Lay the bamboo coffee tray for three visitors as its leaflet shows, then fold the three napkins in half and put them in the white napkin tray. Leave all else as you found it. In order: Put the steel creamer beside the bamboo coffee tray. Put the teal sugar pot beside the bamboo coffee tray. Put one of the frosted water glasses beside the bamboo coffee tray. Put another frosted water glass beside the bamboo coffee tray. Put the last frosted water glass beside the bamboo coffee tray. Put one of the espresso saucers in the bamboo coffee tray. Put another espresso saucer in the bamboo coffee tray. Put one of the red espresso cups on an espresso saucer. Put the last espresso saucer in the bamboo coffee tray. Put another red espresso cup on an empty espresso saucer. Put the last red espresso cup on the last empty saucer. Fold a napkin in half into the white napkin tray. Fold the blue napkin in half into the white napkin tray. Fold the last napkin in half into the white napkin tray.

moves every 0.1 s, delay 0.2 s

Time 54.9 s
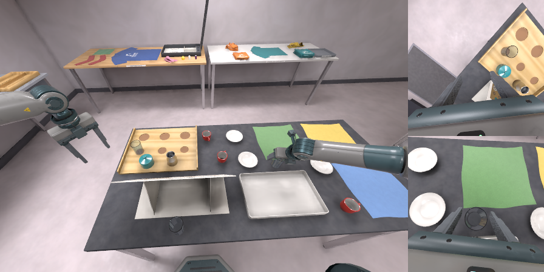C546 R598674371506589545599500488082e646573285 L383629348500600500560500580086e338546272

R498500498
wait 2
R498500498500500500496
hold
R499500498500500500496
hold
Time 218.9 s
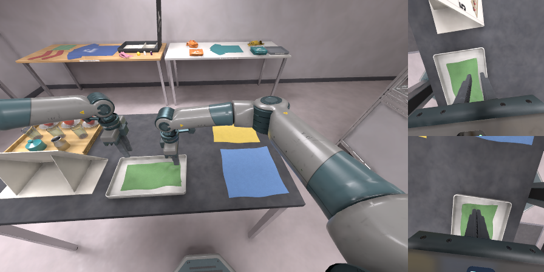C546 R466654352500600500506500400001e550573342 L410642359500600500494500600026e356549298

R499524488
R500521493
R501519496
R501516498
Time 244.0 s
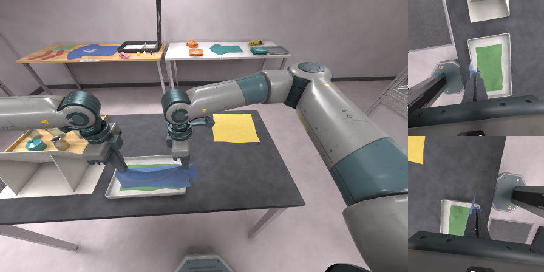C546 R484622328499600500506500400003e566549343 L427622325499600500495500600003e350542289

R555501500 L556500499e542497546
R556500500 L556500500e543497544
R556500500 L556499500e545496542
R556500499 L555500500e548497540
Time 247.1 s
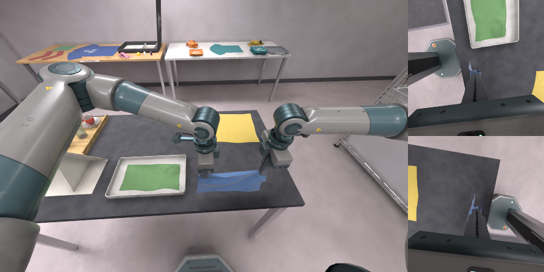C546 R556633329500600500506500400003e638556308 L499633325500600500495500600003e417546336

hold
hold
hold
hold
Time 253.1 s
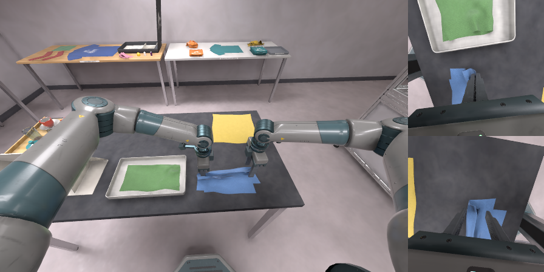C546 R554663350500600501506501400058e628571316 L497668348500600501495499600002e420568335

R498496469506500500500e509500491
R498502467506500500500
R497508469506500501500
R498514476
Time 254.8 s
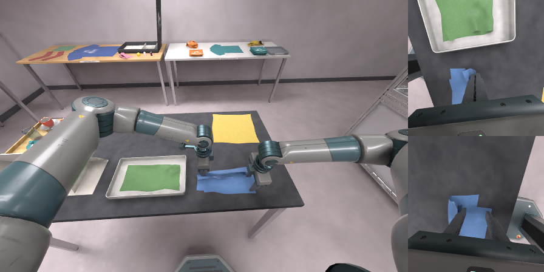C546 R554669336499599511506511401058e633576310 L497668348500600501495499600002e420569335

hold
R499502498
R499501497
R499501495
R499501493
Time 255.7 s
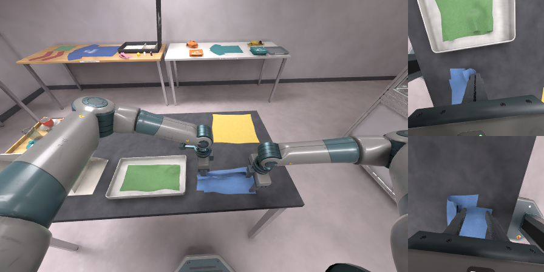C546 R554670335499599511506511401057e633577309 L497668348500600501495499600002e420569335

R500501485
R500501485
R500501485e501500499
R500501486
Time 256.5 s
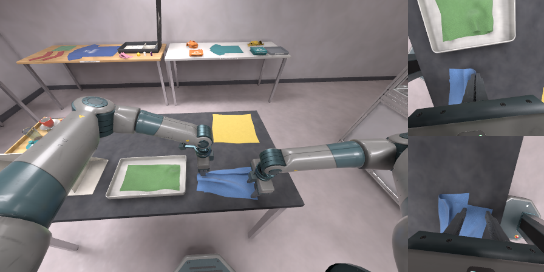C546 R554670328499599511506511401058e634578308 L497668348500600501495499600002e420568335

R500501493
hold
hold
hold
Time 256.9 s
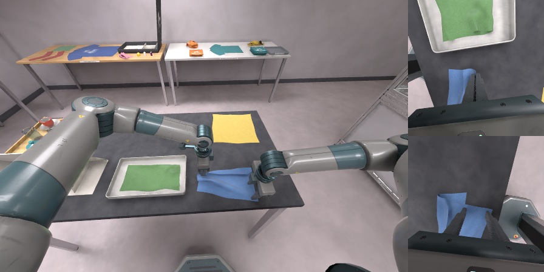C546 R554670327499599511506511401057e635578307 L497668348500600501495499600002e420568335

hold
L499500499499500500518
hold
hold
hold
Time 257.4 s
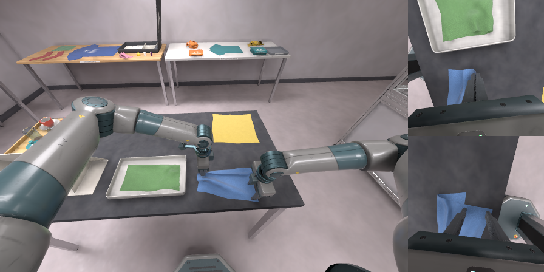C546 R554670326499599511506511401058e635578307 L497668348500600501495499600007e420568335

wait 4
L499494499
L499488498
L499480498
L499476495501500499500
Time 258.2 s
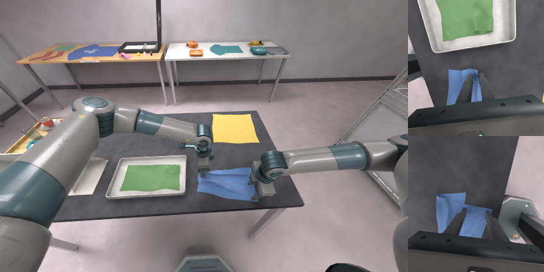C546 R554670326499599511506511401057e635578307 L497668348500600500495500600020e420569335

L497477489504500500500
L494482480506500500500
L491489473509500500500
L490495470509500500500
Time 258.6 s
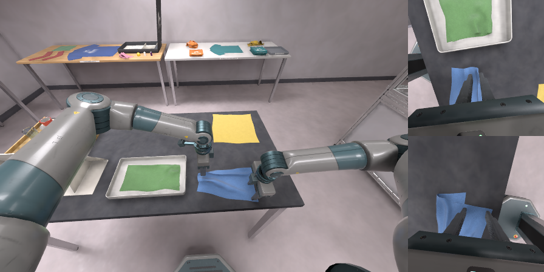C546 R554670326499599511506511401058e635578307 L497662347500600501495499600020e418565335

L491503469509500500500
L492510472508499501500
L494517479506499501500
L496521488
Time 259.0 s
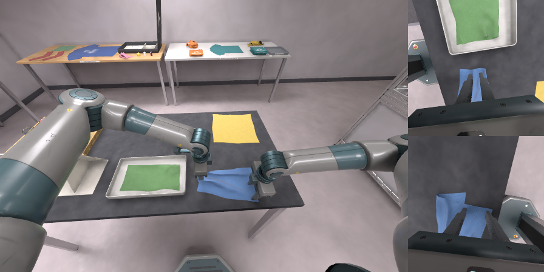C546 R554670326499599511506511401058e635578307 L495660339500599510495490599020e416563335

L498520494e503513499
L498517497
L499510498
hold
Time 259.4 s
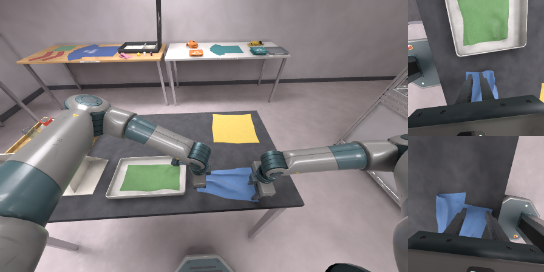C546 R554670326499599511506511401058e635578307 L493666334499599516494484599020e416568335

hold
L500500499
hold
hold
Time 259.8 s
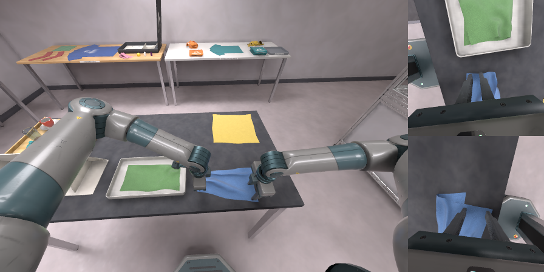C546 R554671326499599511506511401058e635578307 L493669334499599516494484599020e417569335

L499501499
L499503500
L500505500
L500506500
L500505500
L499504499
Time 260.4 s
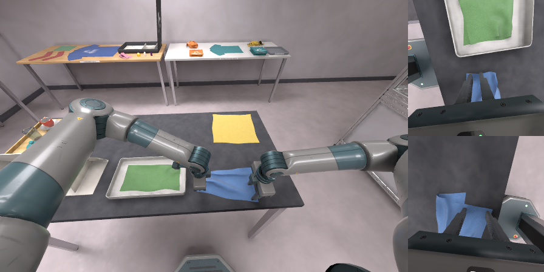C546 R554671326499599511506511401058e635578307 L493670334499599516494484599020e417570335

L499502498
L499502496
L499502494
L499502491
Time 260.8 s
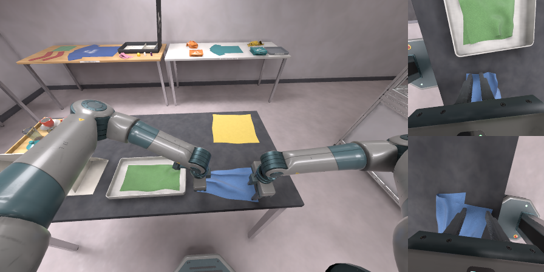C546 R554671326499599511506511401058e635578307 L494671334499599516494484599020e417571335

L499502488
L499502485
L499502483
L499502482
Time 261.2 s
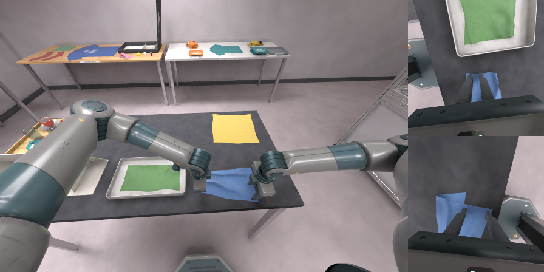C546 R554671326499599511506511401058e635578307 L494671333499599516494484598019e417571334

L499502481
L499502480
L498502480
L498502480
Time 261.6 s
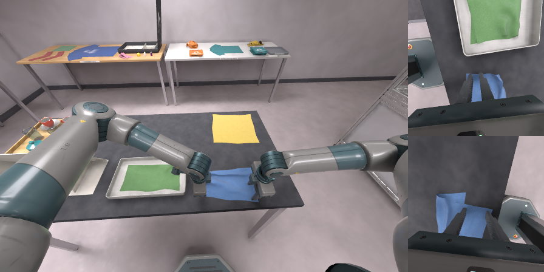C546 R554671326499599511506511401058e635578307 L494671328499599516494484598019e418572334

L498502481e503503500
L499502482
L499502484
L499502486
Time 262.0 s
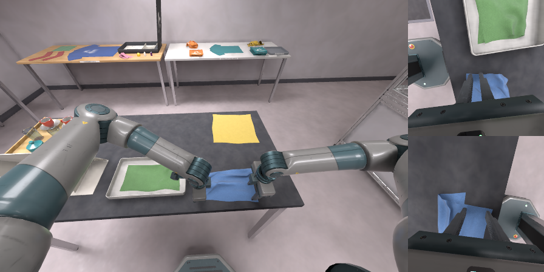C546 R554671326499599511506511401058e635578307 L493671323499599516494484598019e418574334

L498502488
L498502489
hold
hold
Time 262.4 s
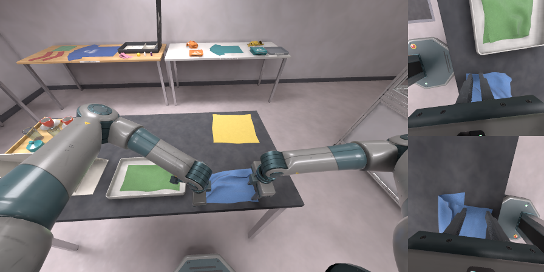C546 R554671326499599511506511401058e635578307 L493671320499599516494484598019e419574334

hold
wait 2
L499498496
L499494497
L499490497
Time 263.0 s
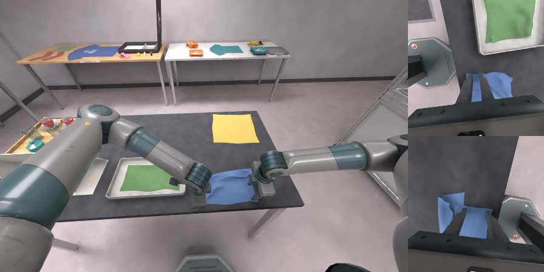C546 R554671326499599511506511401058e635578307 L493671319499599516494484598019e419575334

L499488499
L499490499
hold
hold
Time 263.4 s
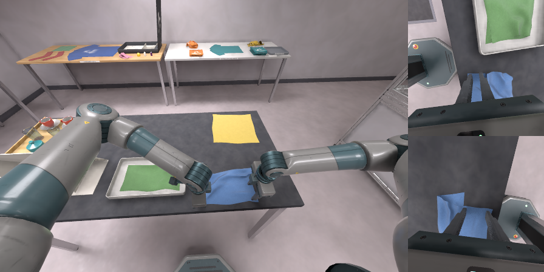C546 R554670326499599511506511401058e635578307 L493669318499599516494484599020e419573335

hold
hold
R499501498498500500500 L500499502498501500535
R499501498497500499500 L501498504495500500500
R499502498495500499500 L501498507492500499500
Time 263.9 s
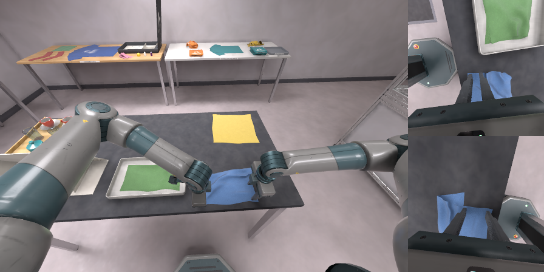C546 R554671326499599511506511401058e635578307 L493667318499599516494484599020e419572335

R499501498495500499500 L502498509490500499500
R499501498495500500500 L502500510490500499500
R499501498495500500500 L503502509491500499500
R499500498496500500500 L502506506
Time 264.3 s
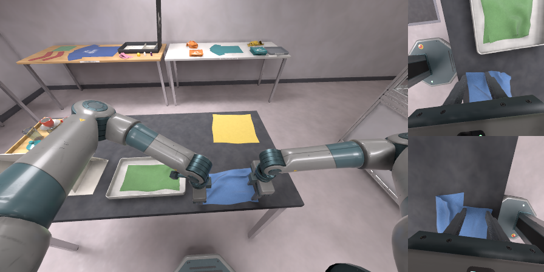C546 R554671326500600507506507400058e634578308 L494667320499600509494491599055e417571335

R499500499496500500500 L501509503496500499500
R499500499 L499510501
R499500499 L499510500e501503500
R499501499 L499508499500500500500e502503500
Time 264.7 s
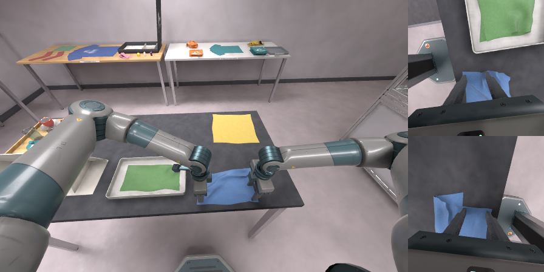C546 R554671326500600502506502400058e633577309 L495669323500600501494499600055e416571334

L500506499
hold
hold
L499501499
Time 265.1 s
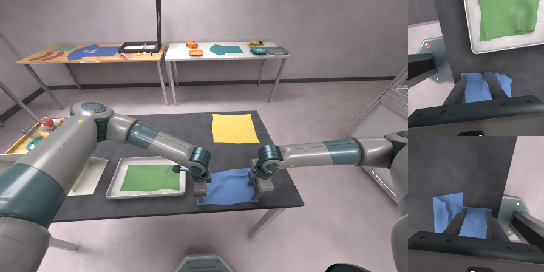C546 R554671326500600500506500400058e633577309 L495671323500600500494500600055e417572334

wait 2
R499501499500500500497 L499501499500500500497
hold
L499501499500500500497
R500501500500500500497
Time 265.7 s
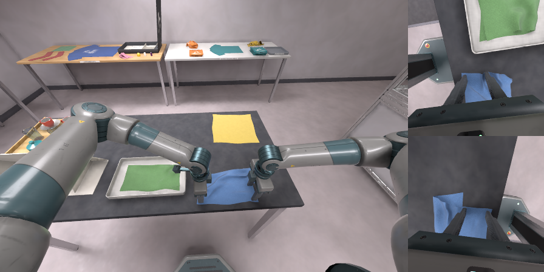C546 R554672326500600500506500400057e633577309 L495672323500600500494500600053e417573334

L499501499500500500497
R500501500500500500497
L499501499500500500497
R499501499500500500497
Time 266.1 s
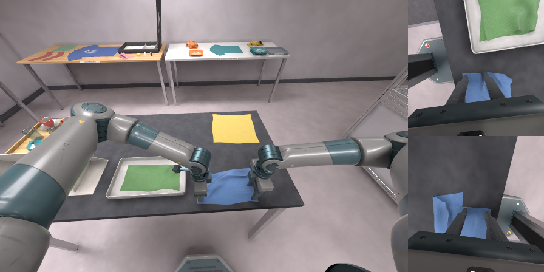C546 R554672326500600500506500400053e633577310 L495672323500600500494500600048e417573334

L499501499500500500497
R499501499500500499497
L499501499500500500497
R500500500500500500497
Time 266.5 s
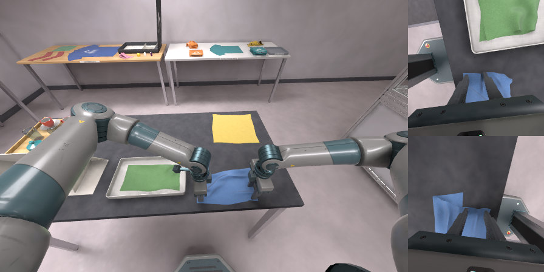C546 R554672326499600500506500400048e633577310 L495672323500600500494500600043e417573334

L499501499500500500497
R500501499500501500497
L499501499500500500497
R500501499500501500497
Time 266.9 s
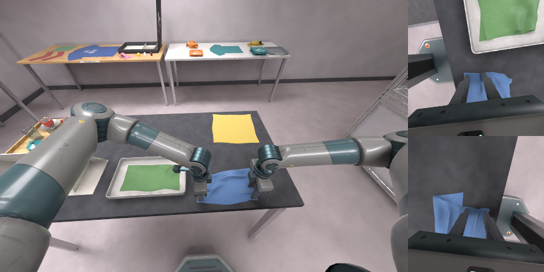C546 R554672326500600500506500400043e633577310 L495672323500600500494500600038e417572334

R499500499500500500500 L499501499500500500497
R499500499500500500497
L499501499500500500497
R499501499500500500497
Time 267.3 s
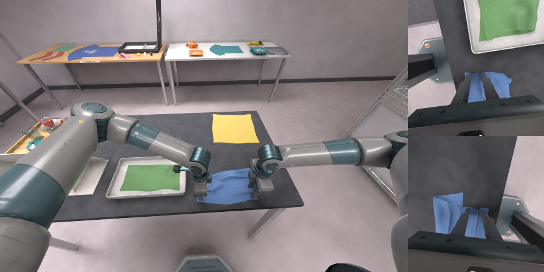C546 R554672326500600500506500400038e633577310 L495672323500600500495500600033e417573334

L499501499500500500497
R500501499500500500497
L499501499500500500497
R500501499500500500497
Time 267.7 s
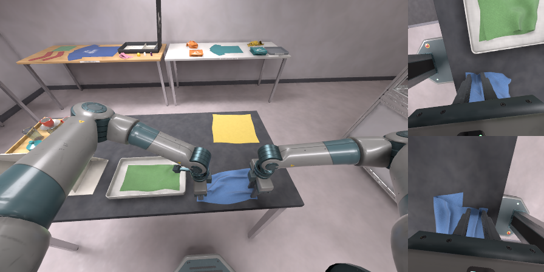C546 R554672326500600500506500400033e633577310 L495672323500600500495500600028e417572334

L499501499500500500497
R500500499500500500497
L499501498500500500497
R500501499500500499497
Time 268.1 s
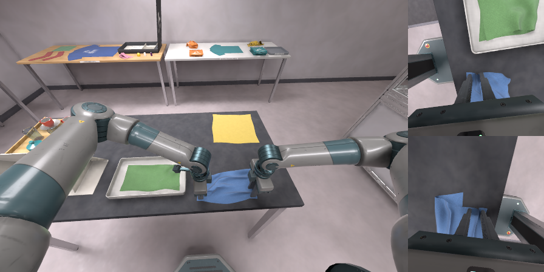C546 R554672326499600500506500400028e633577310 L495672323500600500495500600023e417572334

L499501499500499500497
R499501499500500499497
L499501499500500500497
R499500499500501500497
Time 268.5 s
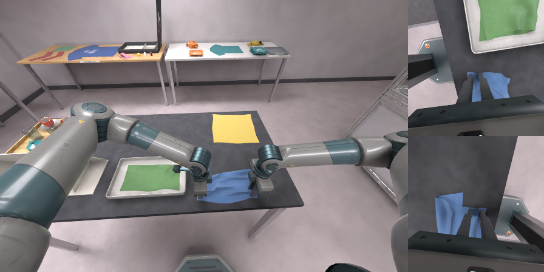C546 R554672326500600500506500400023e633577310 L495672323500600500495500600018e417573334

L499501499500500500497
R500501499500500500497
L499501499500500500497
R500501499500500500497
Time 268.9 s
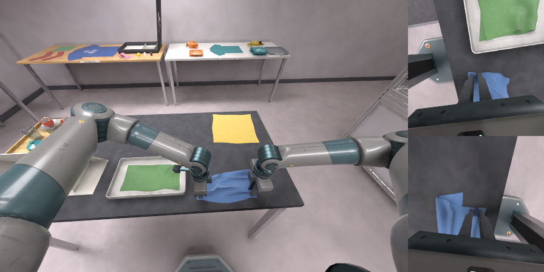C546 R554672326500600500506500400017e633578310 L495672323500600500495500600013e417573334

L499501499500500500497
R500501498500500500497
L499501498500500500497
R500501498500500500497
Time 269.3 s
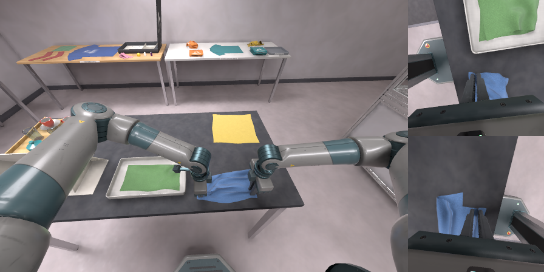C546 R554672326500600500506500400013e633577310 L495672323500600500495500600006e417573334

hold
R499501500500501500497
hold
L499501498500500500508
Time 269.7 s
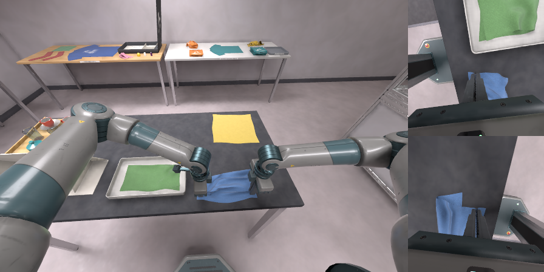C546 R554672326500600500506500400004e633578310 L495672323500600500495500600003e417573334

hold
hold
R500501500501500500508
hold
hold
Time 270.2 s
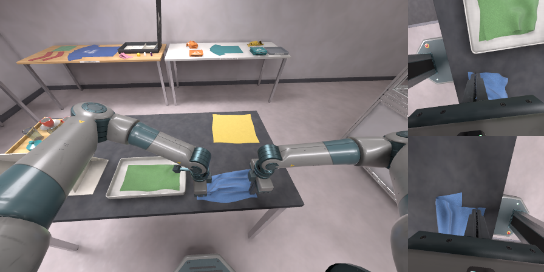C546 R554672326500600500505500400002e633578310 L495672323500600500495500600003e417573334

hold
R499498500500500500504 L499499498500500500504
R499495500 L499496499
R499491501 L499491499
R499487500 L499487500
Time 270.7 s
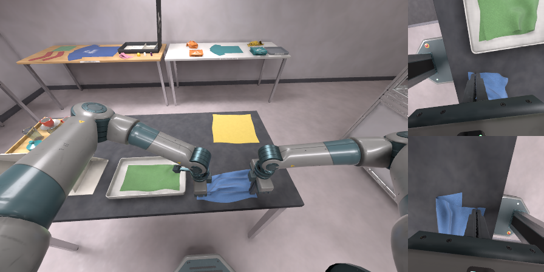C546 R554671326500600500506500400002e633578309 L495672323500600500495500600003e417573334

R499482501 L499482500
R499479501 L499479501
R499476504 L499476504
R499474506 L498474507
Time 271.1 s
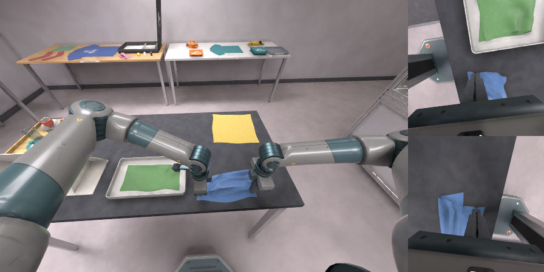C546 R554668326499600500506500400002e634576309 L495669323500600500495500600003e416571334

R499471512e498481506 L498472512
R498469515 L498470516
R498467519 L498468519
R498466521 L498466522
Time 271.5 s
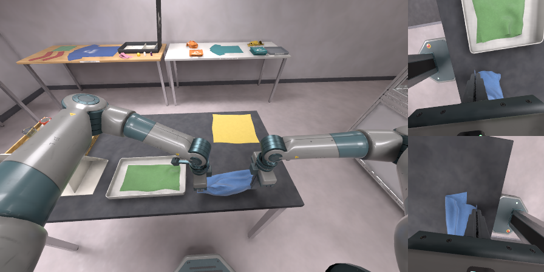C546 R554661328499600500506500400002e634572310 L494661325500600500495500600003e415565335

R498465523e498486505 L498465523e495473500
R498464524e494480508 L498464524
R498464524 L498463524
R497463525 L497463524
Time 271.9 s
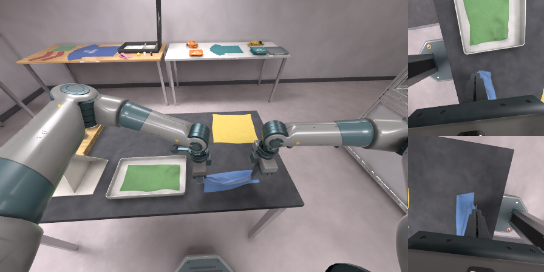C546 R554651335499600500506500400002e634565311 L494651332500600500495500600003e413558335

R497463524 L497464524
R497463524 L497464524
R498463524 L498464524
R498464524 L498464524
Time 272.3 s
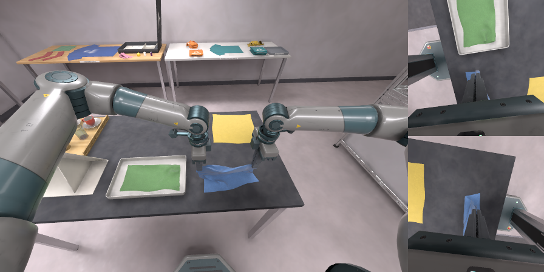C546 R553640343500600500506500400002e632559314 L494640340500600500495500600003e412550335

R497465525 L498465525
R497466527 L497466527
R497469529e487484511 L497469530
R497471532e485484512 L497471532
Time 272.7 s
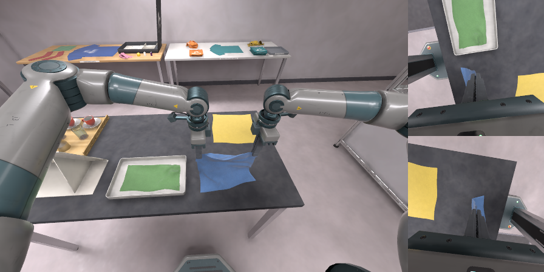C546 R553629350499600500506500400002e630554316 L493629347500600500495500600003e411544334

R497475534 L497475535
R497479537 L497480536
R497483539 L497483539
R497487540 L497487540
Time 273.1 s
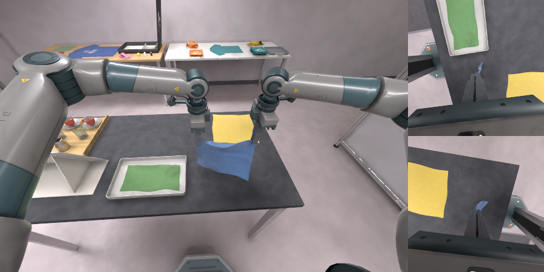C546 R552620360500600500506500400002e627549319 L493620357500600500495500600003e412539334

R497489540 L496490540e514498503
R497491538 L496492538
R497492535 L496492535
R497493532 L497492532
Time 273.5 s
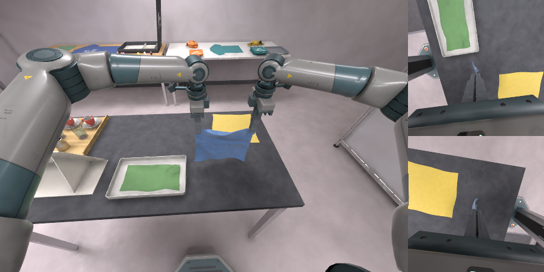C546 R552615373499600499506499400002e621547323 L492615370500600499495501600003e415538334

R497493529 L497493528
R497494526 L498494525
R497494522 L497495522
R498495518 L498496518
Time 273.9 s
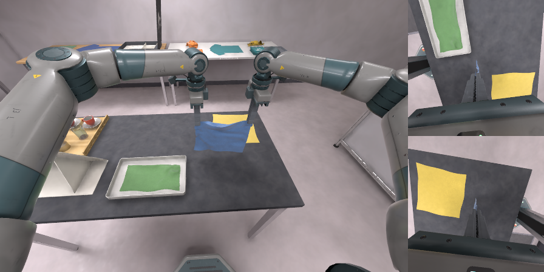C546 R551613384499600499506499400002e615546327 L491613380500600500495500600003e420538335

R498496514 L498496514
R499496511 L498497511
L498497507
R499498503
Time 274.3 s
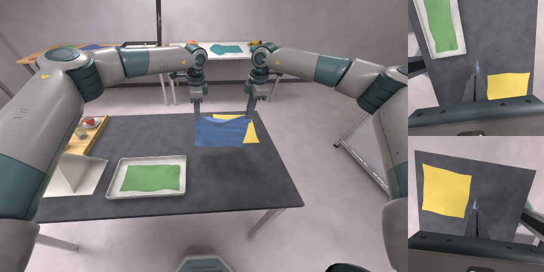C546 R551612390499600500506500400002e611546329 L491612387500600500495500600003e423538335

hold
hold
hold
hold
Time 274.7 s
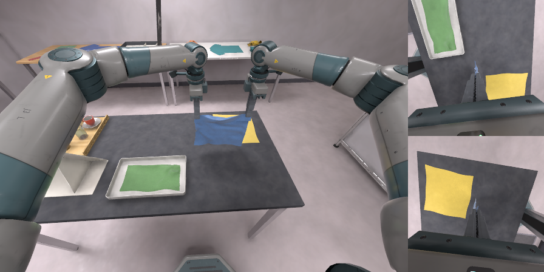C546 R551612392500600500506500400002e610546330 L491612389500600500495500600003e424539335

hold
hold
hold
hold
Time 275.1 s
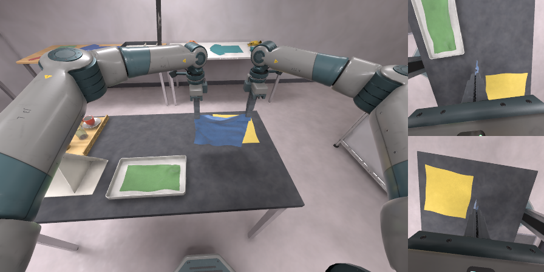C546 R551612392500600500506500400002e610546330 L491612389500600500495500600003e424539336

hold
hold
hold
hold
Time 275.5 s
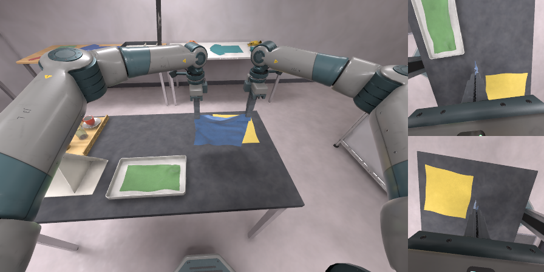C546 R551612392500600500506500400002e610546330 L491612389500600500495500600003e424539335

hold
hold
hold
hold
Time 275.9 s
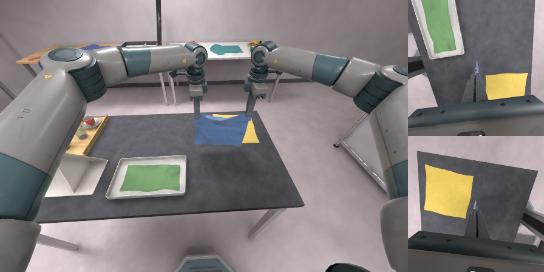C546 R551612392500600500506500400002e610546330 L491612389500600500495500600003e424539335

hold
R499501497 L499502497
R500504496 L499505496
R501509495 L498509494
